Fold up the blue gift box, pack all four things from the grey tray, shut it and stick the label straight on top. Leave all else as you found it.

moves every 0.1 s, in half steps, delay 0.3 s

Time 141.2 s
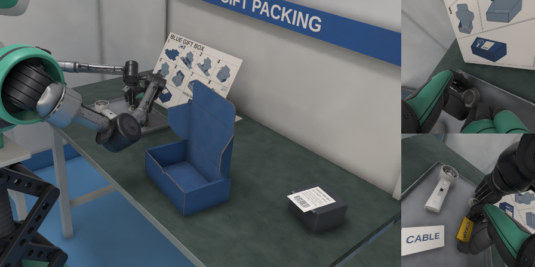C529 R460697627500600500460500592061t515509624i521586625m504584625r488585622l474583611e455656524 L452697651500600500508500400048t515486624i521424625m504423625r488423621l473424609e369639611

Rt500508500i500498500m500499500l500494500 Li500506500r500504500l500505500
Rt500515499i500495500m500496500 Li500506500r500504500l500505500
Rt501518498i500492499m500495499 Li500506500r500504500l500505500
Rt501515498 Li500507500r500504500l500505500
Rt501516498i499489499m500492499r500499500l500498500 Li500507499r500504500l500505500
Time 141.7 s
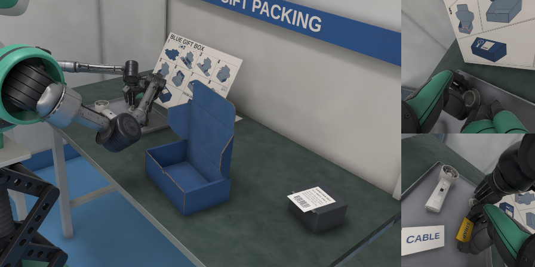C529 R460697627500600500460500591057t515510624i521582625m504582625r488577622l473581609e455656524 L452697651500600500508500400044t515486624i521431626m504424625r488430621l472432609e370639611

Lt500496500i500503499l500500501
Lt501489499i500505498m500502499l500495500
Ri500490499m500493499 Lt501482498i499507498m500503499
Lt502480497i499510497m500504499
R500500500
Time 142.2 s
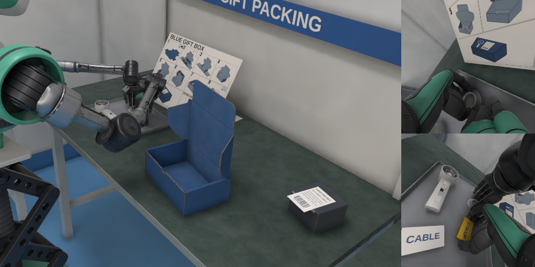C529 R460697627500600500460500592054t515513624i521582625m504582625r488576622l473578609e455656524 L452697651500600500508500400043t515488625i521436626m504424625r488436621l472439609e369639611

Lt502483497
hold
hold
hold
hold
